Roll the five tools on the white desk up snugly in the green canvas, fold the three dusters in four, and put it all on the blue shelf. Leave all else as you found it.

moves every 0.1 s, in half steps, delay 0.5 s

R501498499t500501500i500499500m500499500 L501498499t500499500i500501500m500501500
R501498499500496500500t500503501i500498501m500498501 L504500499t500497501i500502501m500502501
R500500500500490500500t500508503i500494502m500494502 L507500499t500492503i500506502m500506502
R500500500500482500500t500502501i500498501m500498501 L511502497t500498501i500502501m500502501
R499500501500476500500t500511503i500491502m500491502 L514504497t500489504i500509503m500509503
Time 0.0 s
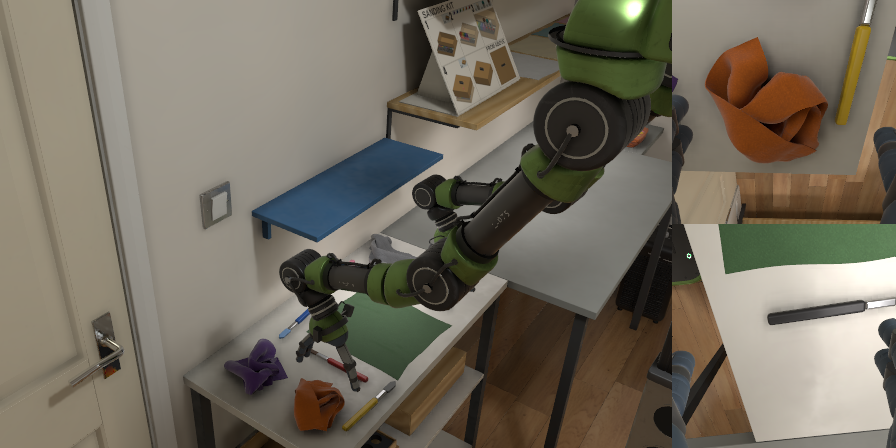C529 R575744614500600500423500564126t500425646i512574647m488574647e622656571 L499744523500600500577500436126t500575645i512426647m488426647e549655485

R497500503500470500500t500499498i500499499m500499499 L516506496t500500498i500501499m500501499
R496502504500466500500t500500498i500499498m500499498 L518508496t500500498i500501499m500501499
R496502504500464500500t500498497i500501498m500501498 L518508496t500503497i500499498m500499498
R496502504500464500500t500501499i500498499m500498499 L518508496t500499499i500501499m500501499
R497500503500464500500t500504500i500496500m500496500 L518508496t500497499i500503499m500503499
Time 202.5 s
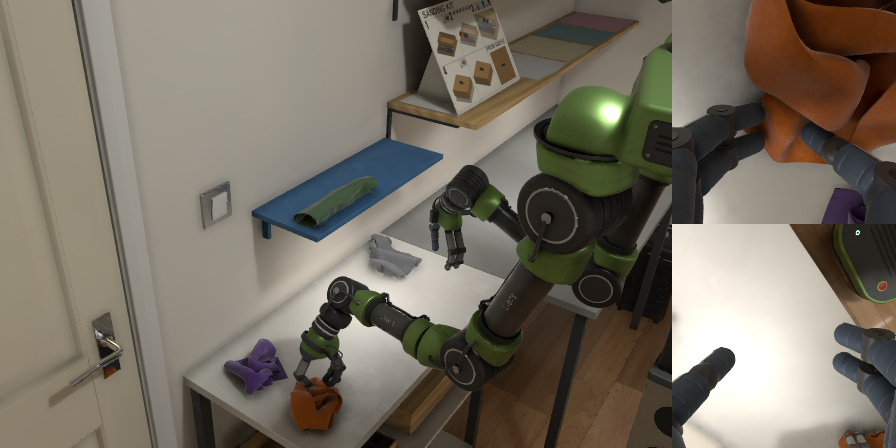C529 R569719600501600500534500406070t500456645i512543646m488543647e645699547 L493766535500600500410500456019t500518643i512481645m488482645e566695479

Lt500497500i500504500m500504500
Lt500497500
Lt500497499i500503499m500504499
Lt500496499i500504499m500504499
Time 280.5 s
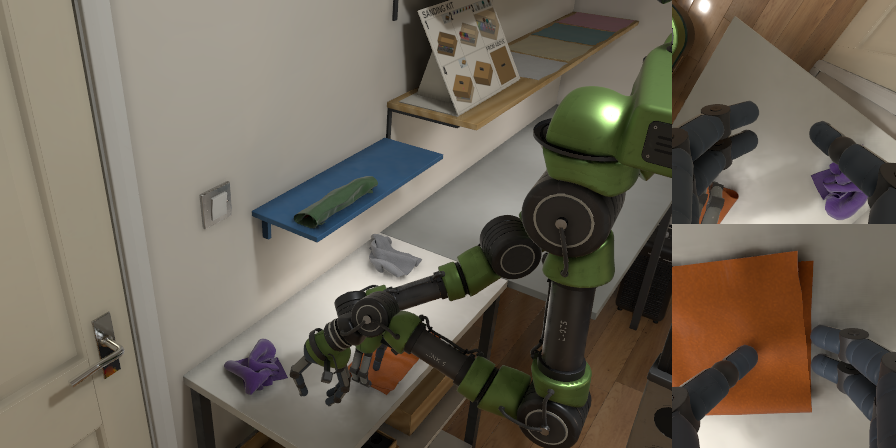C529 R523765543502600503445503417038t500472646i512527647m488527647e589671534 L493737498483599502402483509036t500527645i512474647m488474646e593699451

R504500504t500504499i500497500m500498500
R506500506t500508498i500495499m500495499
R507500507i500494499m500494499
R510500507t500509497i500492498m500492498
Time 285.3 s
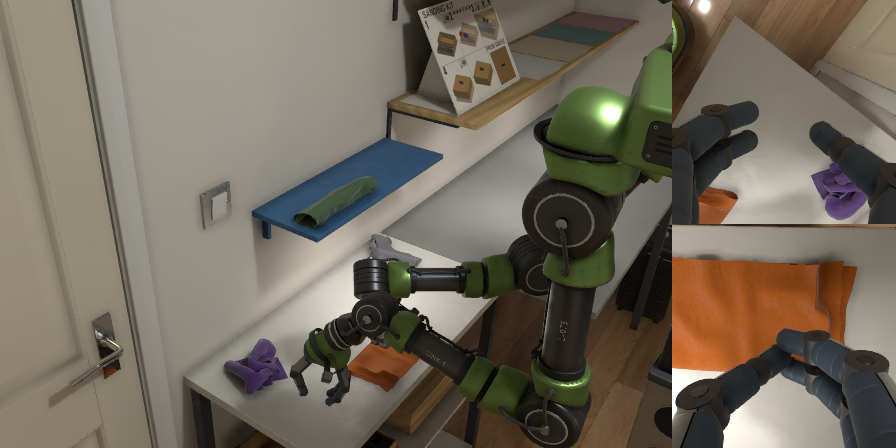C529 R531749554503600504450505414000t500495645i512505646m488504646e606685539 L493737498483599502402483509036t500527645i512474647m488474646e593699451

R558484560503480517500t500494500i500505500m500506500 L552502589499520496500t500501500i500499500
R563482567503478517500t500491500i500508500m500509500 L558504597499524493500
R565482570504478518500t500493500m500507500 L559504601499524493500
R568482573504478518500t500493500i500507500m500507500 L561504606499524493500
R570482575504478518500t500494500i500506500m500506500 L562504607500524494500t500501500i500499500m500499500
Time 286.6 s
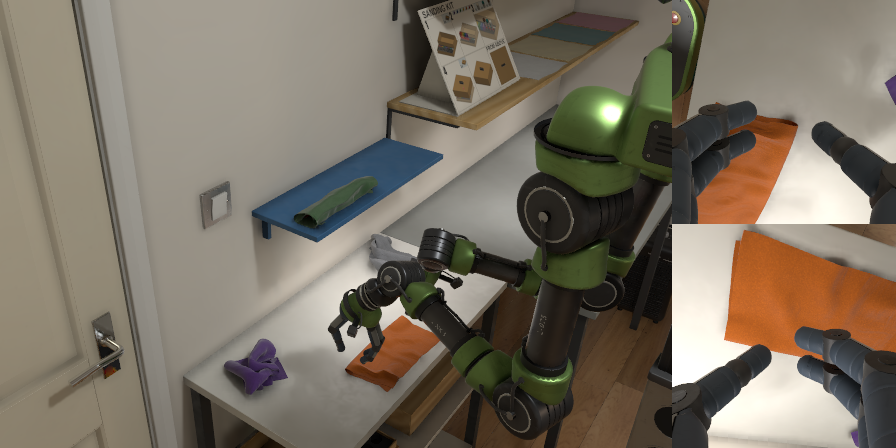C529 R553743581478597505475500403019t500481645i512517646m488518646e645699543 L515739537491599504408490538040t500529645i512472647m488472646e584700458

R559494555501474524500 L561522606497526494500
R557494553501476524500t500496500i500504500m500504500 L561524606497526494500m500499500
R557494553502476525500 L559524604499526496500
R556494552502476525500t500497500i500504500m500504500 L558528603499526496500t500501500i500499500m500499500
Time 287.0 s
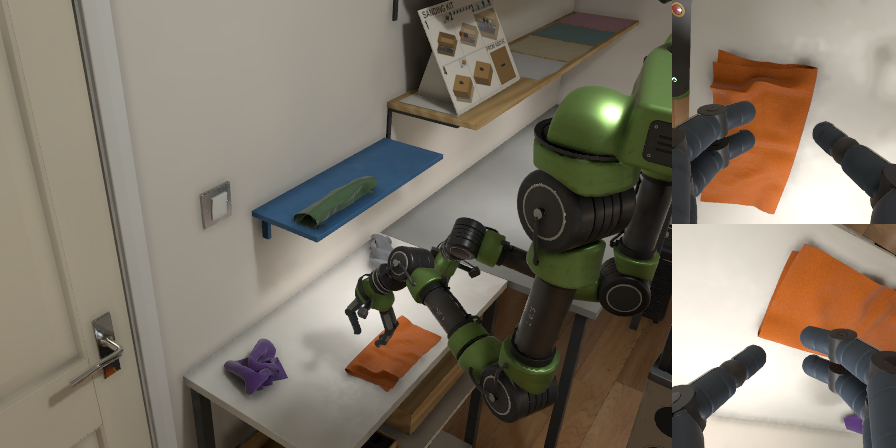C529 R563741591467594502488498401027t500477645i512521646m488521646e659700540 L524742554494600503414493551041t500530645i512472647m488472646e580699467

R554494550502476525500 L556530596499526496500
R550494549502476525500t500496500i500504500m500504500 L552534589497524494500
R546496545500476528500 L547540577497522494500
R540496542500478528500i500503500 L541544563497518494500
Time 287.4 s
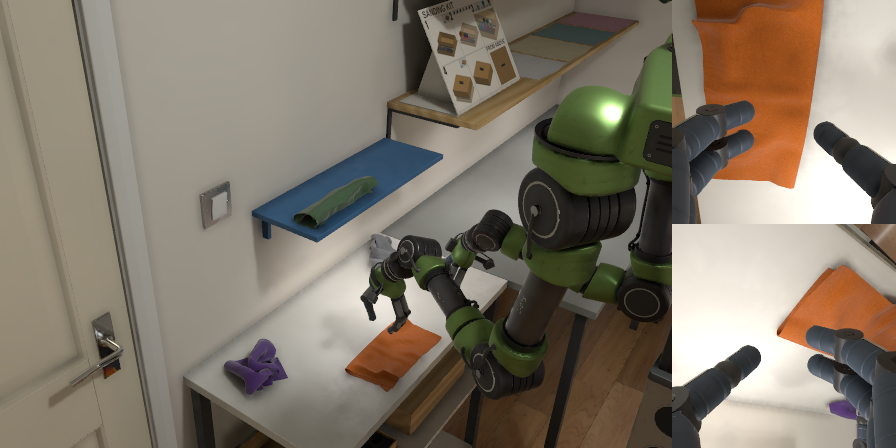C529 R571741599455589496503497400034t500473645i512525646m488525646e666699534 L533746571497600502422497562043t500530645i512471647m488471646e578697478

R535496536497480525500 L533546549499514496500
R528496529500486520500m500501500 L526542536497510497500
L517528520
R508498506500496506500
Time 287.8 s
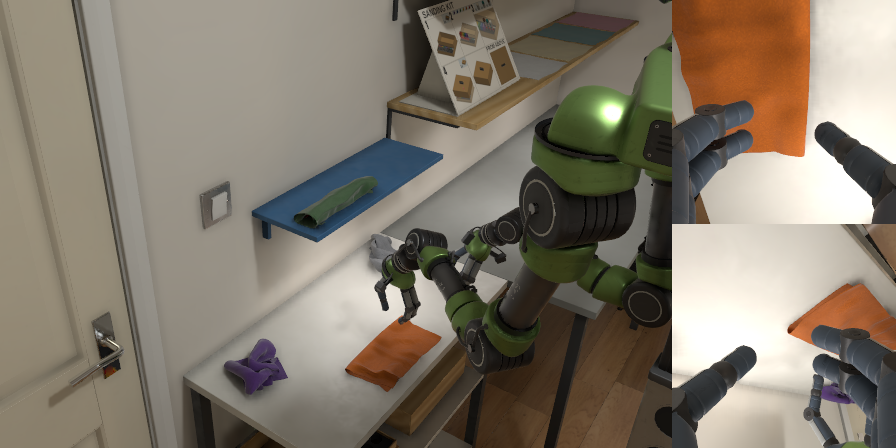C529 R579740607444582490516499401042t500470645i512529646m488529646e667698528 L541751585500600500431500572044t500531645i512470647m488470647e576693489

R503498500500498503500
L501500499
hold
hold
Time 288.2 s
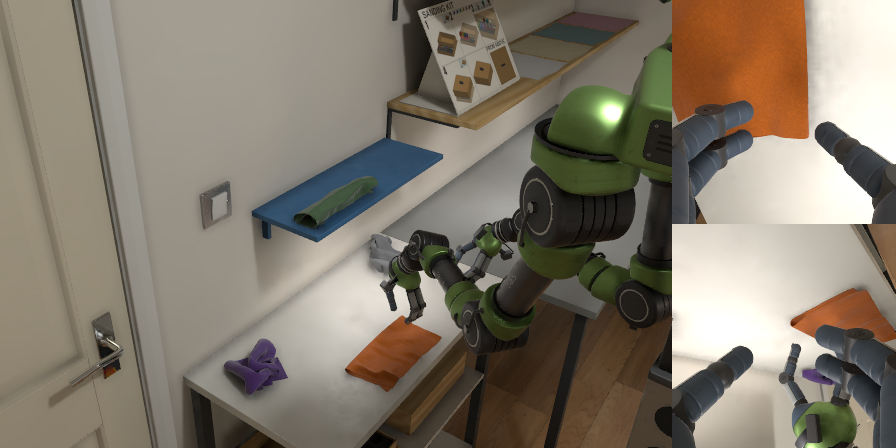C529 R583740612436575483525500403044t500469645i512530646m488530646e663699528 L546758593502600498436503577044t500531645i512470647m488470647e576690496

L501502499
L504506499
L507510499
L507514499
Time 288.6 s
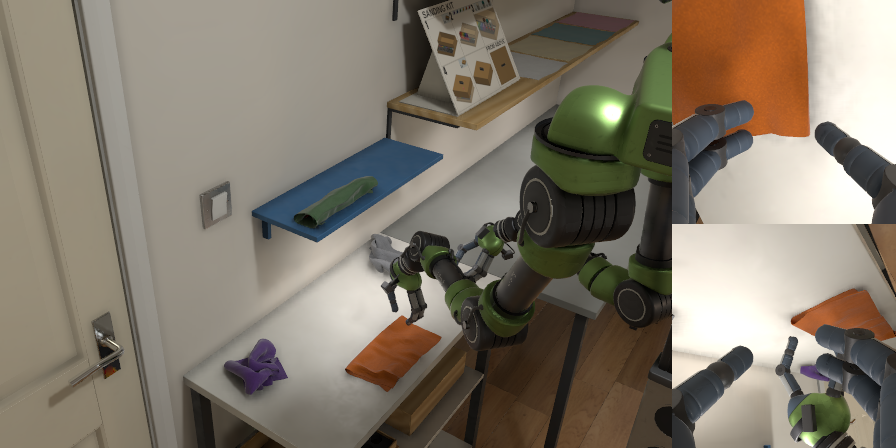C529 R583739613435574483526500403044t500469645i512530646m488530646e663699528 L546759593502600498436503577044t500531645i512470647m488470647e576690497

L507516499
L507518499
L507520499
L506518500
L504516499
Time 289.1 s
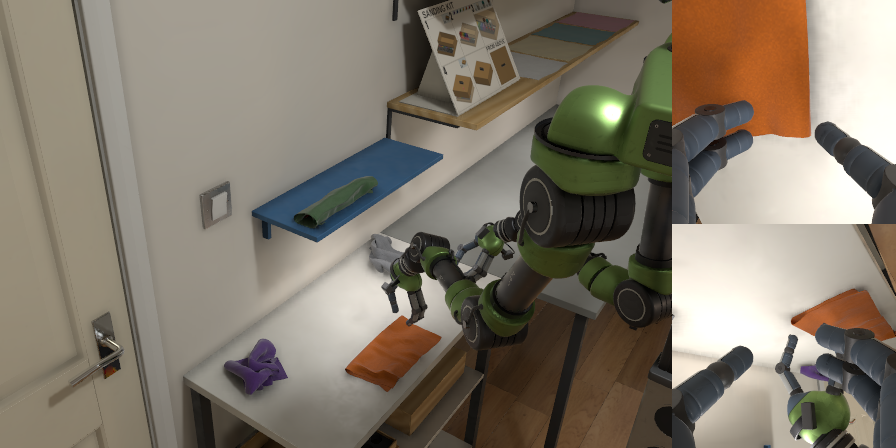C529 R583740613435574483526500403044t500469645i512530646m488530646e663699528 L547760593502600498436503577044t500531645i512470647m488470647e576690497

L501512499
hold
L500504497
hold
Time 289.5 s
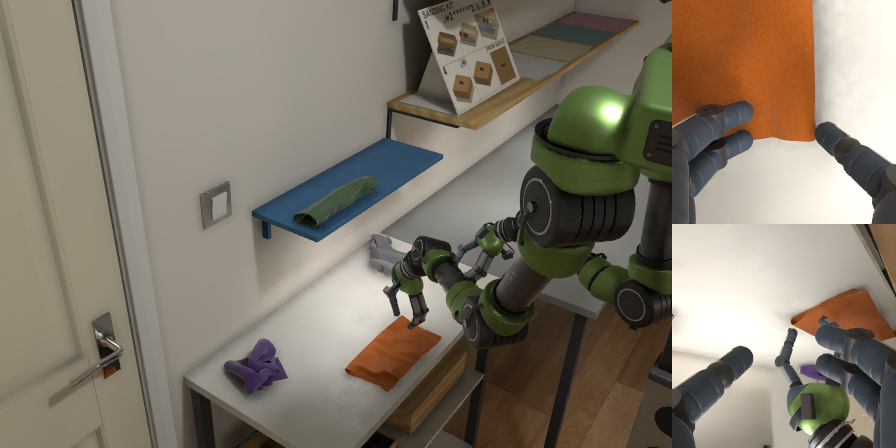C529 R583740613435574483526500403044t500469645i512530646m488530646e663699528 L548763593502600498436503577044t500531645i512470647m488470647e576689498

hold
hold
hold
hold
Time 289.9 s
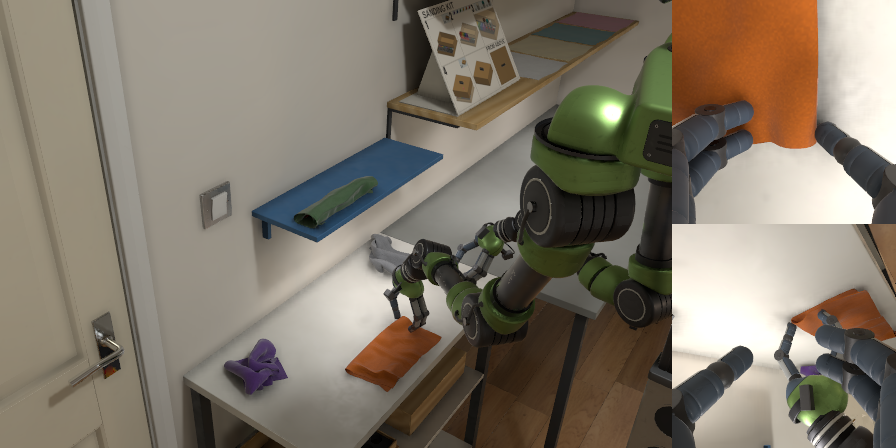C529 R583740613435574483526500403044t500469645i512530646m488530646e663699528 L548765593502600498436503577044t500531645i512470647m488470647e576689498

L499498496
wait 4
L501500496t500498500i500502500m500501500
L504500493t500494499i500504499m500504499
L506498492t500499500i500501500m500501500
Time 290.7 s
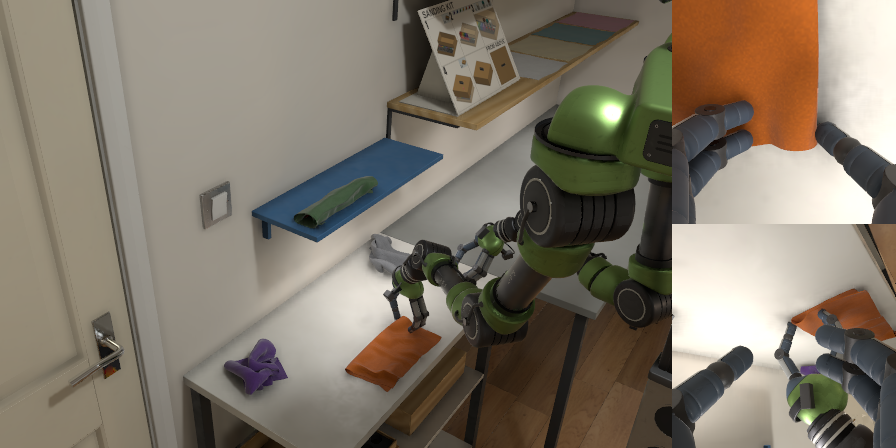C529 R583740613435574483526500403044t500469645i512530646m488530646e663699528 L548765593502600498436503577044t500531645i512470647m488470647e576689498

L506498492t500496499i500504499m500504499
L504498493t500493498i500506499m500506499
L504498493
L504498493t500499501i500501501m500501501
L504498493t500499502i500503501m500503501
L504498490t500499502
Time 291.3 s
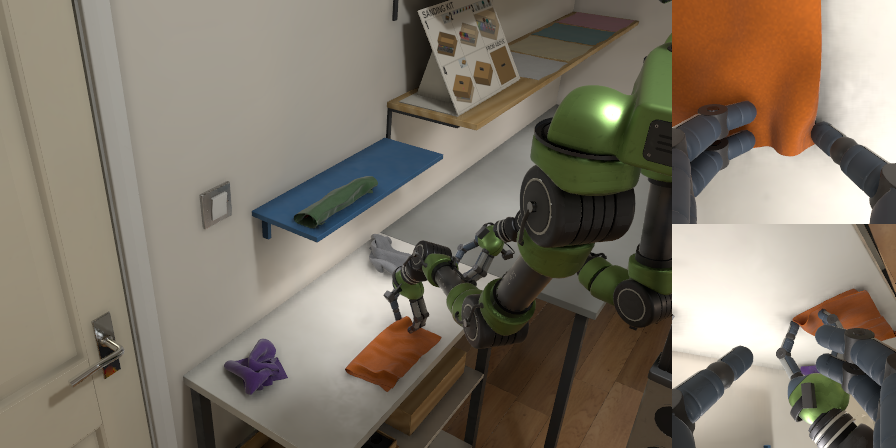C529 R583740613435574483526500403044t500469645i512530646m488530646e663699528 L548765592502600498436503577039t500528645i512472646m488472646e577690497

Lt500497500i500504500m500504500
L504500490t500495500i500505500m500504500
L504500493t500498500i500501500m500501500
Lt500496499i500503499m500502499
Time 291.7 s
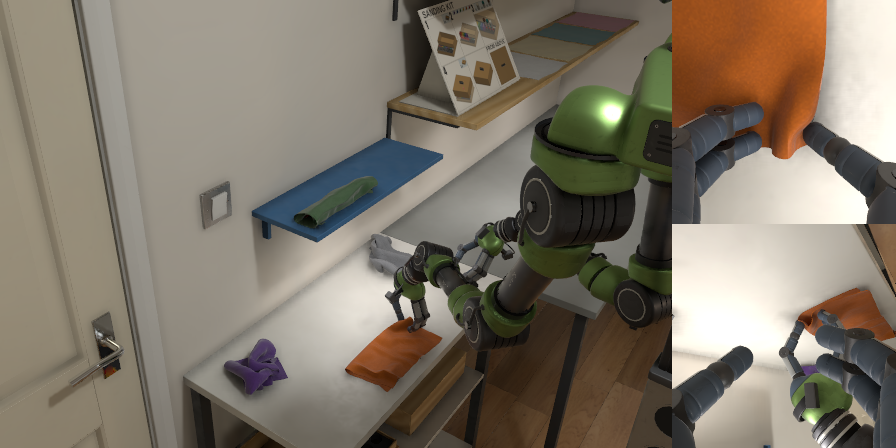C529 R583740613435574483526500403044t500469645i512530646m488530646e663699528 L549765592502600498436503577030t500523644i512477646m488477646e577690496

L501498496t500492497i500506498m500506498
Lt500489496i500508498m500508498
hold
Li500505499m500505499
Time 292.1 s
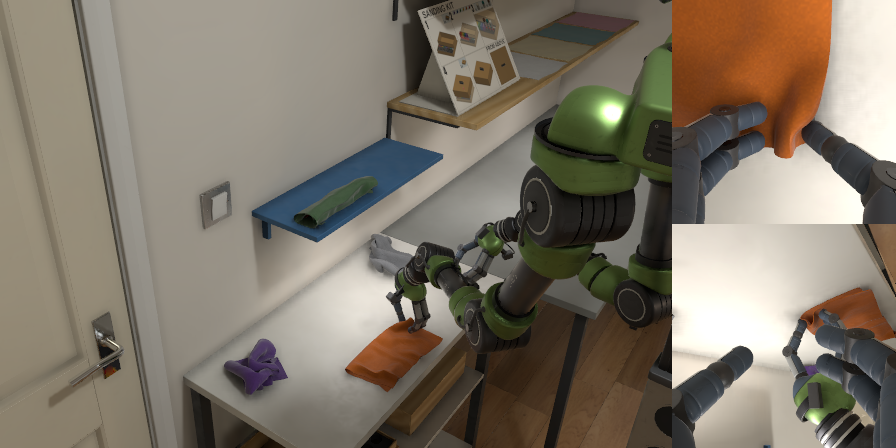C529 R583740613435574483526500403044t500469645i512530646m488530646e663699528 L550765591502600498436503577023t500520645i512481646m488480646e577691495

Lt500498500
L501498499t500501501i500501500m500501500
Lt500503502i500498501m500499501
Lm500498501
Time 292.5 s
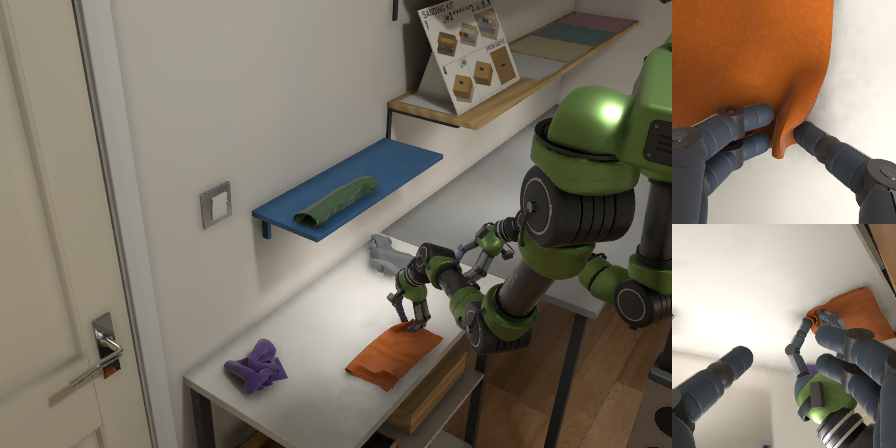C529 R583740613435574483526500403044t500469645i512530646m488530646e663699528 L550765590502600498436503577009t500512642i512487645m488486645e577691495

Lt500503502i500497501m500498501
Lt500503501i500498501m500498501
Lt500501501i500499501m500499501
L501498496t500498499i500502500m500502500
L503498494t500496499i500503499m500503499
L504498493t500492497i500506498m500506498
L506498492i500506498
L506500492m500505499
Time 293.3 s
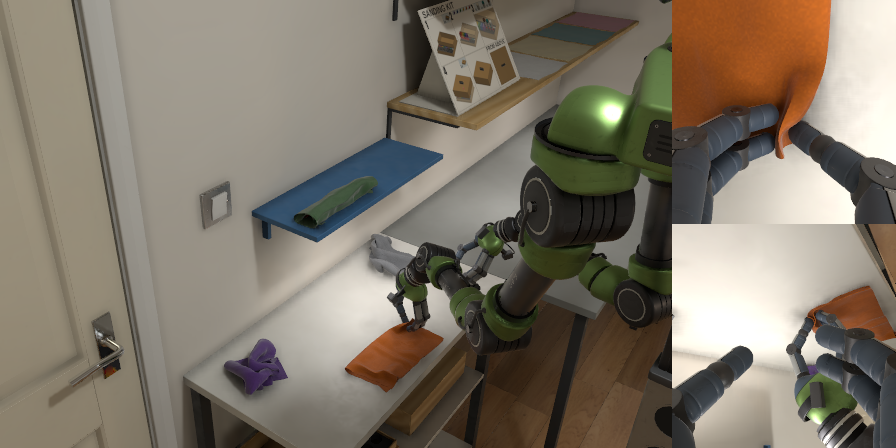C529 R583740613435574483526500403044t500469645i512530646m488530646e663699528 L550765590502600498436503577010t500513644i512487646m488487646e578691495

Lt500496499i500504499
L503500494
Lm500504499
L501498496t500495499i500504499
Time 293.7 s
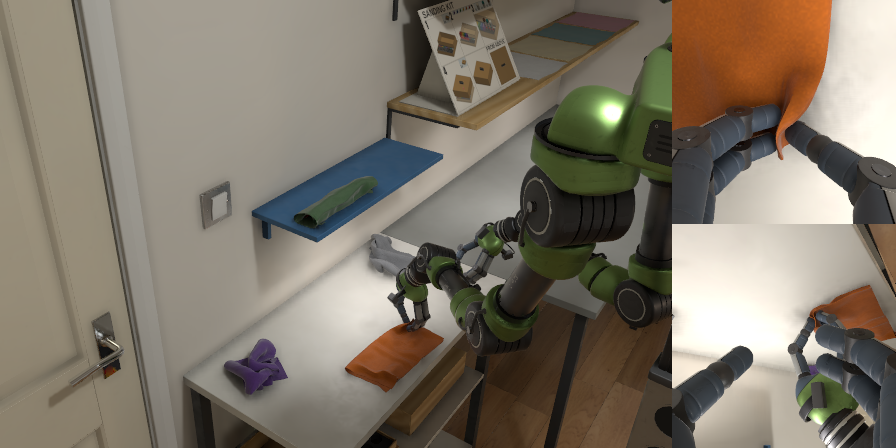C529 R583740613435574483526500403044t500469645i512530646m488530646e663699528 L551765590502600498436503577000t500507642i512491645m488490645e578691494

L501498496
Lt500495498m500505498
Lt500495498i500505498
Li500506498
hold
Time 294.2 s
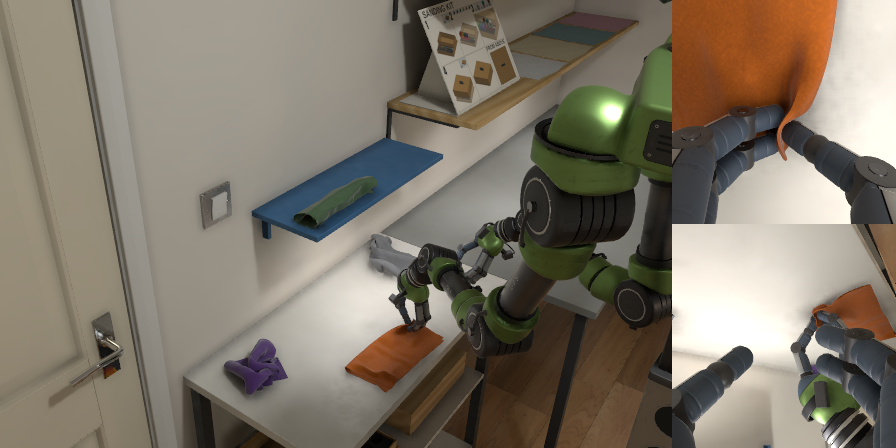C529 R583740613435574483526500403044t500469645i512530646m488530646e663699528 L551765589502600498436503577000t500507643i512492645m488491645e578692494

hold
Lt500495498
R499488496 L501492496504500499500
R497472494500498500500 L503478492507500496500
R496454490500496500500 L504462485511500492500
R493442487500492500500 L503448480516500488500
R492438483500492500500 L500442475517500483500
R489438480500492500500 L496436473520500481500
R489440477500494500500 L493432470520500478500
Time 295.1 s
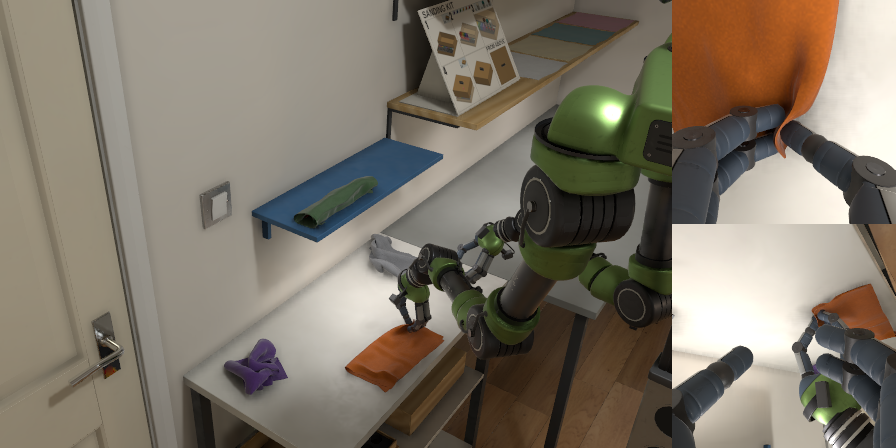C529 R583738612435574483526500403044t500469645i512530646m488530646e663699528 L551764589502600499436502577000t500506643i512492645m488492645e578692492

R489444474500494500500 L489428466522498476500
R491448473 L485426464523498475500
R491450470500496500500 L484426463523498475500
R491454470 L481426463522498473500
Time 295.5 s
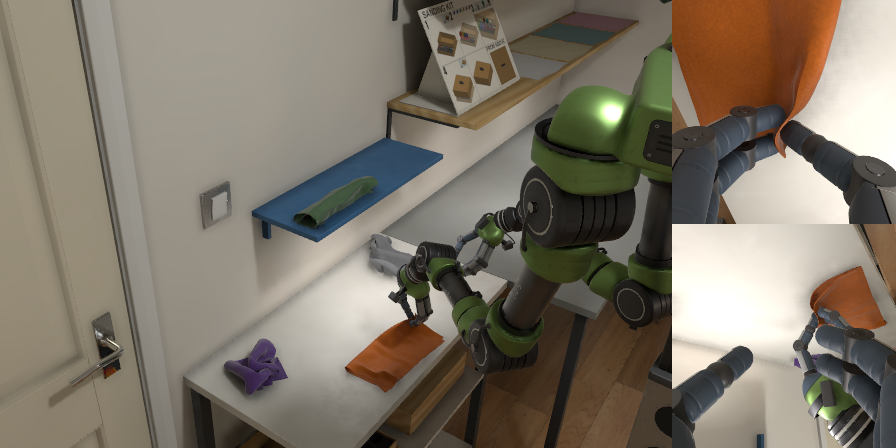C529 R582730610436574480529500404044t500469645i512530646m488530646e663699529 L552756586510599508436500577000t500506643i512492645m488492645e578695484

R491454470500496500500 L479426461522498473500
R488458470 L478424463522498473500
R486458471 L478424463522496473500
R485462470500496500500 L477424464522498476500
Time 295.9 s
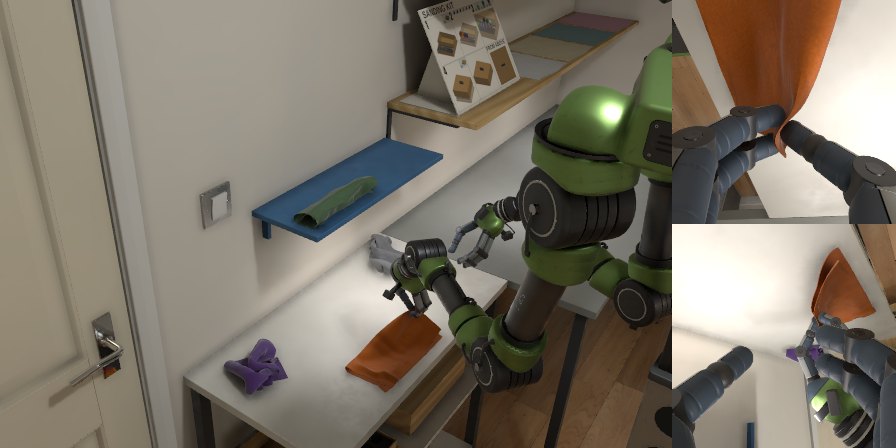C529 R580721607437574479532500405044t500469645i512530646m488530646e663699529 L550745581522595520435499576000t500506643i512492645m488492645e578697476

R483462471 L477426464519498479500
R482466473500494500500 L475426466516498482500
R479466473500494500500 L474424467514498483500
R478468474500494500500 L472426466513498485500
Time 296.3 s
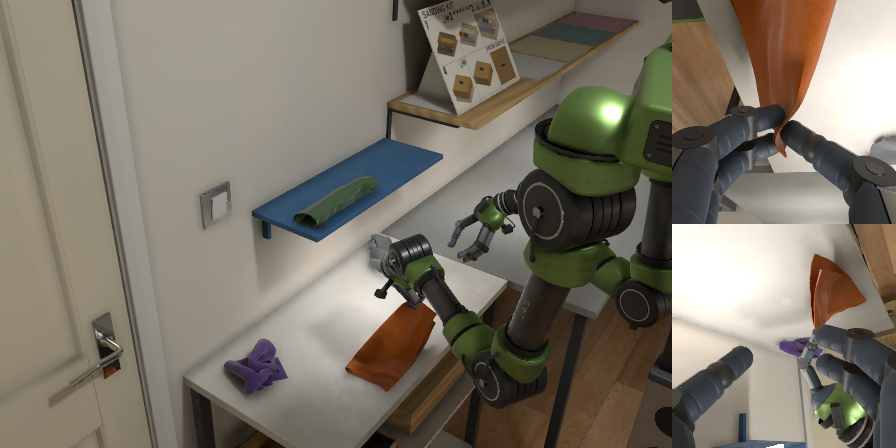C529 R579715602437575478533500406044t500469645i512530646m488530646e664699529 L547733576535588531434500575000t500506643i512492645m488492645e578699470

R478468474500494500500 L471426467513498485500
R476468476500494503500 L472426468513498485500
R476470476499494501500 L472426468514498483500
R478472474500494500500 L474428470516498485500
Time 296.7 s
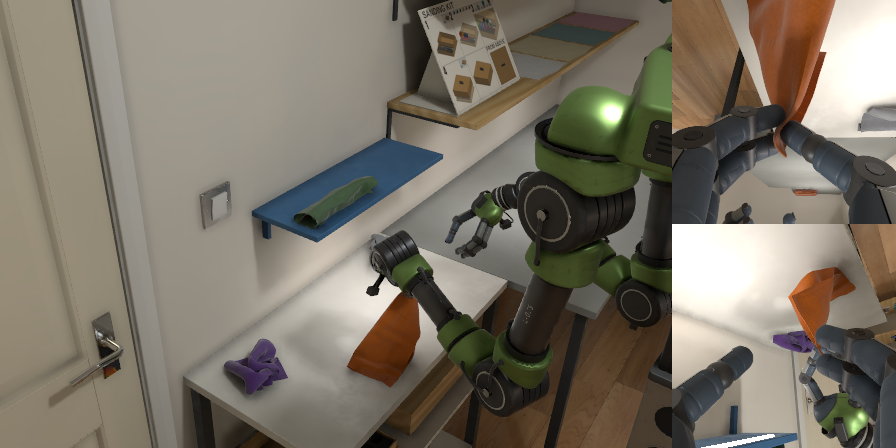C529 R576709598438575476536500407044t500469645i512530646m488530646e664699530 L543722571543581540433499574000t500506643i512492645m488492645e578699467

R479472476500494500500 L474432470516498485500
R481474477500494500500 L476438473513498487500
R482476481 L479442476510498487500
R488482484 L483456480
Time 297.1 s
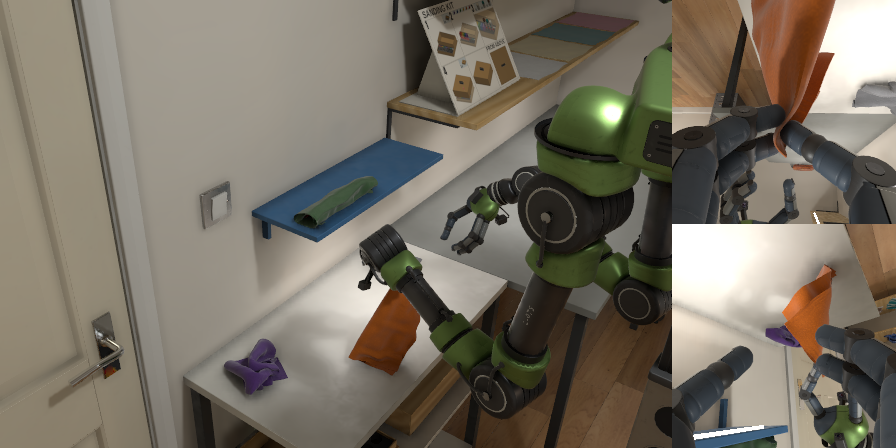C529 R572705594438574474538500408044t500469645i512530646m488530646e664699532 L539710566549574546432500573000t500506643i512492645m488492645e577699466

R493488490500498500500 L490472487
R497494494 Lm500505499
hold
hold
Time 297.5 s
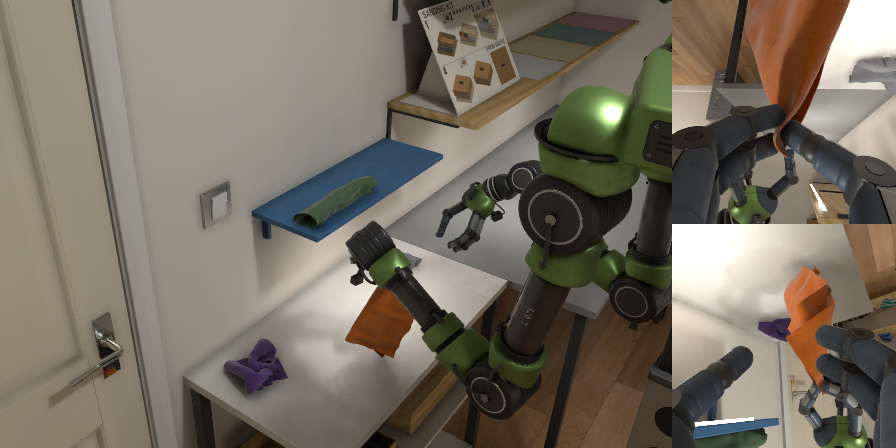C529 R569701591439574472541500409044t500469645i512530646m488530646e662699535 L535700562554566552431499572000t500506643i512492645m488492645e574699466

L501498499t500494498m500505498
hold
hold
Li500506498
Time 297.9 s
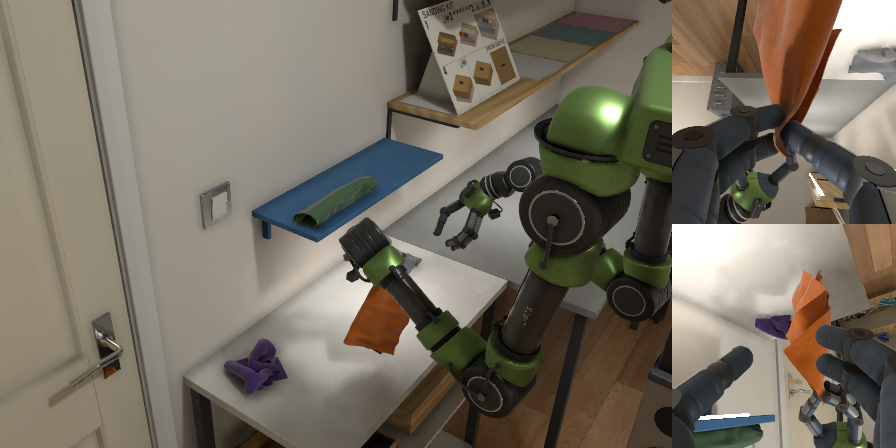C529 R568699590440575472542500409044t500469645i512530646m488530646e662699535 L534697561555564553431500572000t500506643i512492645m488492645e573698467

R500498497
hold
Lt500494497
hold
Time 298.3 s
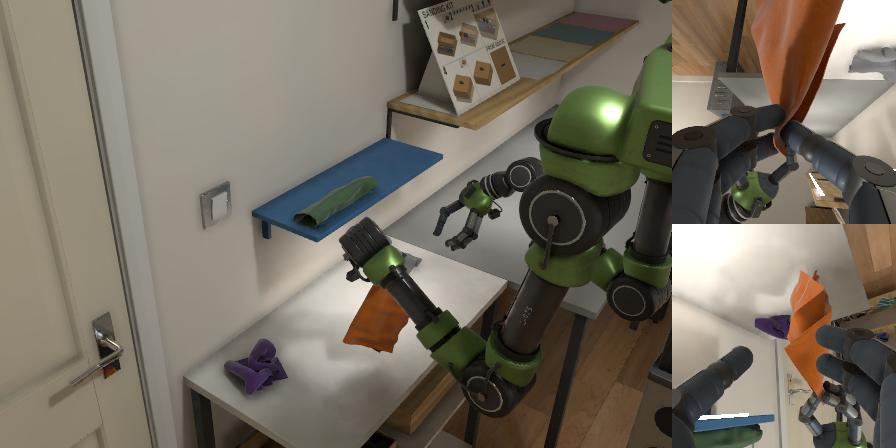C529 R568699590440574472542500409044t500469645i512530646m488530646e662699535 L534696561555564553431500572000t500506643i512492645m488493645e573698467

hold
hold
hold
R501500499
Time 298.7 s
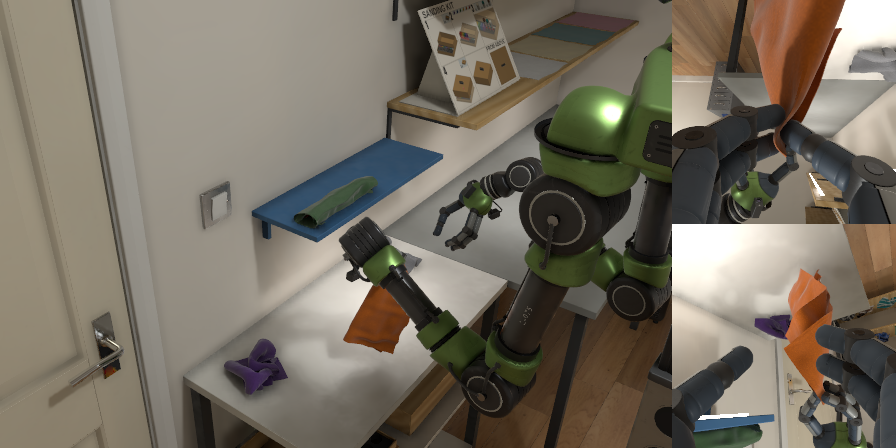C529 R567699590440574472542500409044t500469645i512530646m488530646e662699535 L534696561555564553431500572000t500506644i512492645m488493645e573698467

hold
hold
hold
hold
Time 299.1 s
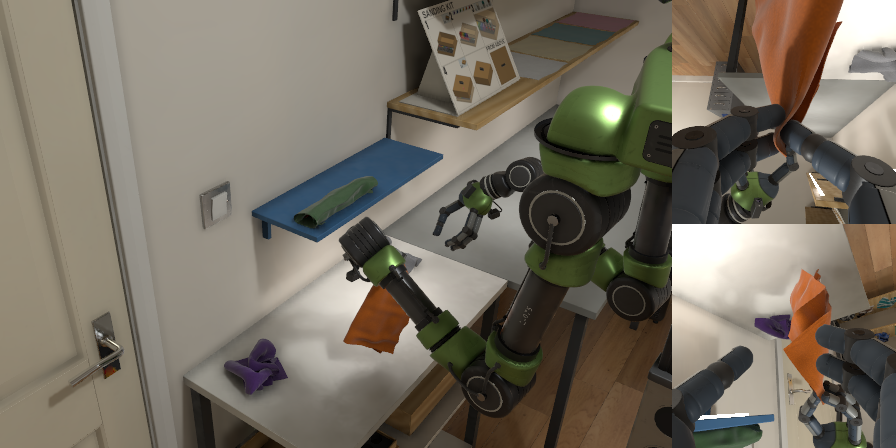C529 R567699590440574472542500409044t500469645i512530646m488530646e662699535 L534696561555564553431500572000t500506643i512492645m488493645e573698467

hold
hold
hold
hold
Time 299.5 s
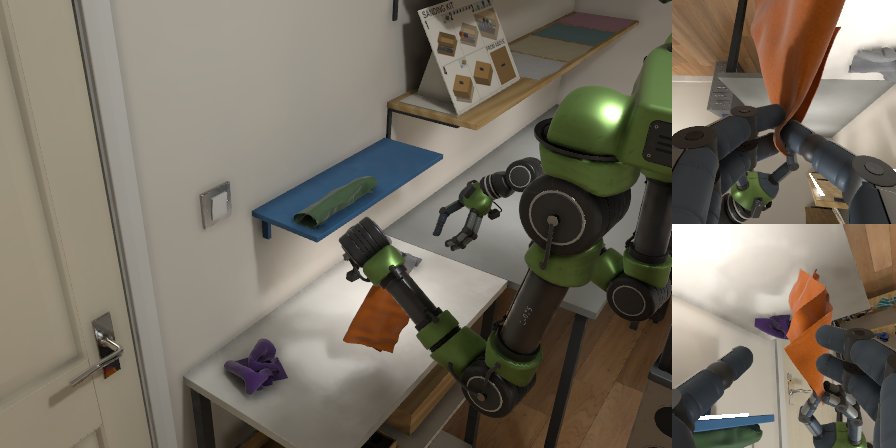C529 R567700590440574472542500409044t500469645i512530646m488530646e662699535 L534696561555564553431500572000t500506643i512492645m488493645e573698467

hold
hold
hold
hold
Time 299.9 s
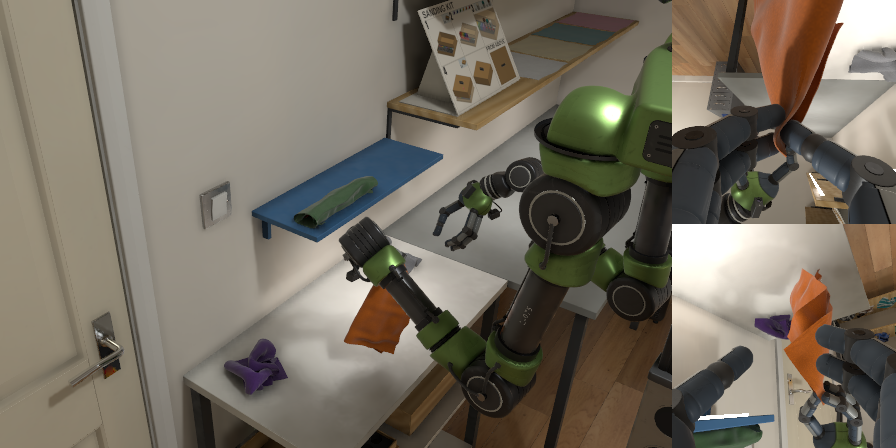C529 R567700590440574472542500409044t500469645i512530646m488530646e662699535 L534696561555564553431500572000t500506643i512492645m488493645e573698467

hold
hold
hold
hold
hold
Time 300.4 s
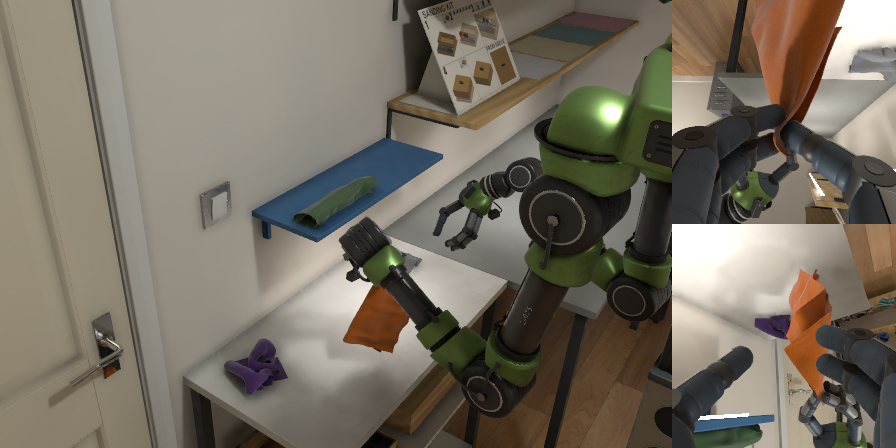C529 R567700590440574472542500409044t500469645i512530646m488530646e662699535 L534696561555564553431500572000t500506643i512492645m488493645e573698467

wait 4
R514504506501502499500 L520500495
R525508515504504496500 L538500491
R538514522509506492500 L557500487
R543516525511508489500 L567500483500500503500
R548518529513508485500 L574502481
R549520530513508485500 L577504481497500503500
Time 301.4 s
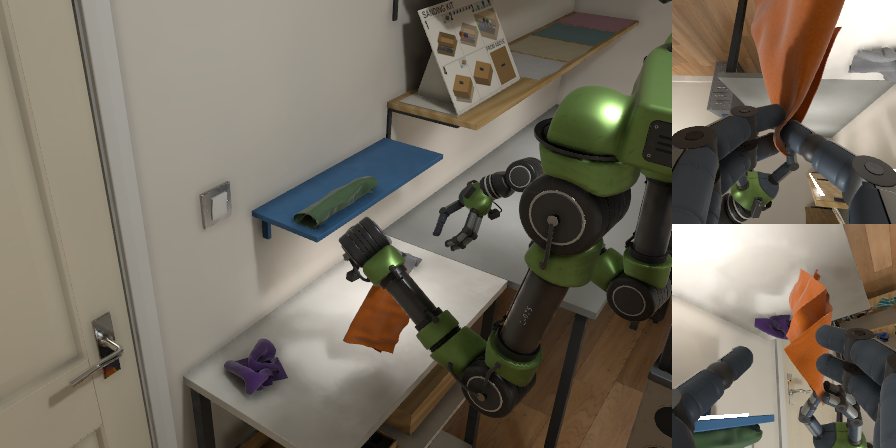C529 R567700590440575472542500409044t500469645i512530646m488530646e662699535 L534696561555564553431500572000t500506643i512492645m488493645e573698467

R550524532513510485500 L578508483
R550528532514510483500 L578512483
R549532528516510485500 L577518487499502501500
R549536525517510483500 L575526488497502503500
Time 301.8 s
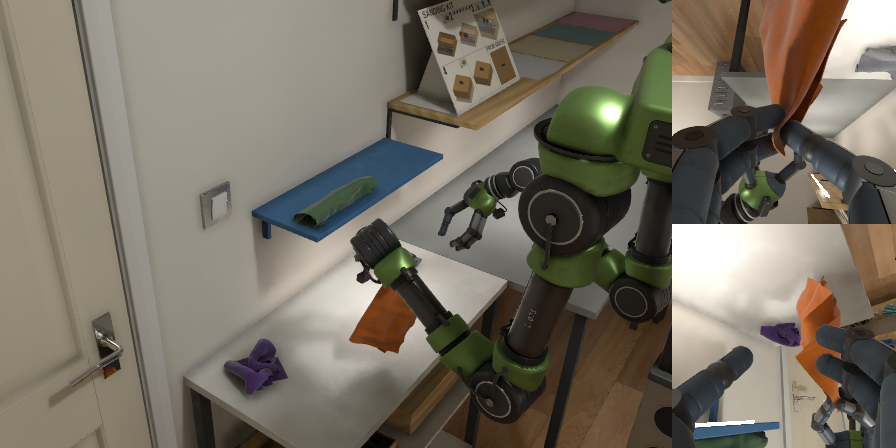C529 R573702593442578477539502408044t500469645i512530646m488530646e663699533 L542697559555565553431500572000t500506643i512492645m488493645e580699462

R546540519517510483500 L568536493
R545546515519510482500 L562546495497500503500
R539550509519510482500 L554554498499500504500
R537554506519510482500 L548562501499500504500
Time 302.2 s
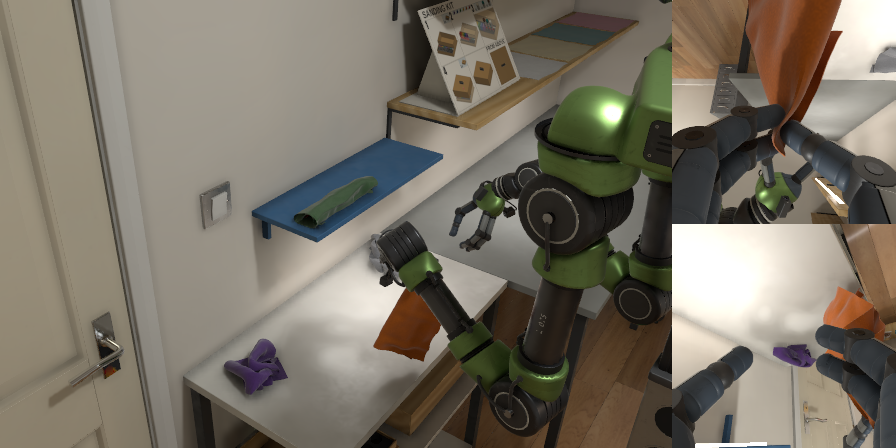C529 R580706599448584485535505406044t500469645i512530646m488530646e665699530 L554698557554566552430500572000t500506643i512492645m488493645e586700455

R530554502520508481500 L538566502499500504500
R525554498522506479500 L531570503497500503500
R520550495523504478500 L521570505
R516548493522504479500 L514568506
